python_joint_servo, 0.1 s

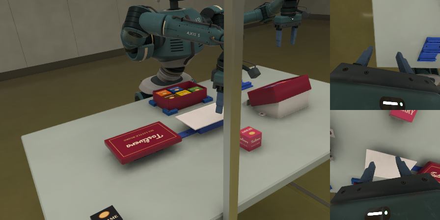R joints 114 21 -123 69 121 -84 9, 544 -166 86, -11 -7 -99, 50 -87 0, 58. L joints 108 87 -84 118 103 -111 22, 327 399 156, 0 0 -100, -20 -98 0, 66. Torso joints 315. Base. Camera 1178 -726 469, -80 44 -42, 51 85 -8
right.servo_j([1.988, 0.360, -2.150, 1.209, 2.112, -1.471, 0.150])
right.gripper.move(0.058)
left.servo_j([1.887, 1.517, -1.460, 2.061, 1.798, -1.936, 0.389])
left.gripper.move(0.066)
torso.move(0.315)
base.move(0.000, 0.000, 0.000)

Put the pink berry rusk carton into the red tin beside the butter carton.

right.servo_j([1.957, 0.349, -2.136, 1.111, 2.088, -1.411, 0.218])
